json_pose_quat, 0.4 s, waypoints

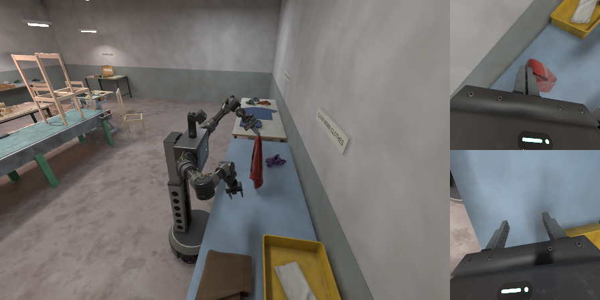R 437 -293 239, 24 18 -95, 96 13 27, 69. L 552 54 571, 69 -32 -65, -70 -52 -49, 2. Base. Camera 482 -1269 1180, -12 86 -50, 99 15 2
{"right": {"position": [0.437, -0.293, 0.239], "rotation": [0.034, 0.644, 0.750, 0.148], "gripper": 0.069}, "left": {"position": [0.552, 0.054, 0.571], "rotation": [0.057, -0.767, 0.485, -0.417], "gripper": 0.002}, "base": [0.000, 0.000, 0.000]}

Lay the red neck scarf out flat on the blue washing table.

{"right": {"position": [0.437, -0.284, 0.230], "rotation": [0.002, 0.662, 0.712, 0.233]}, "left": {"position": [0.552, 0.053, 0.552], "rotation": [0.055, -0.772, 0.488, -0.405], "gripper": 0.001}, "base": [0.000, 0.000, -0.001]}
